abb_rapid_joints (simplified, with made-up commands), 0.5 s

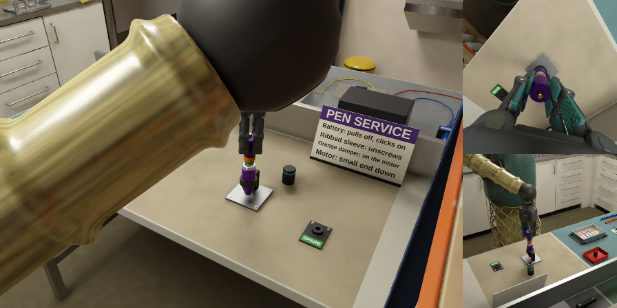R joints 129 33 40 88 -54 -69 -89, 832 -261 167, -1 0 -100, 84 54 0, 30. Torso joints 604. Base. Camera 193 -623 632, 69 45 -56, 55 -84 1
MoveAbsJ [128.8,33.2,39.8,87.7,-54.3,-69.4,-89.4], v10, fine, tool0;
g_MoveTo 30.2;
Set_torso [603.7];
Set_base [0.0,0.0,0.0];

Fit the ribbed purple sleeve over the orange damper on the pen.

MoveAbsJ [128.1,33.1,39.5,87.8,-54.6,-68.4,-89.3], v30, fine, tool0;
g_MoveTo 25.4;
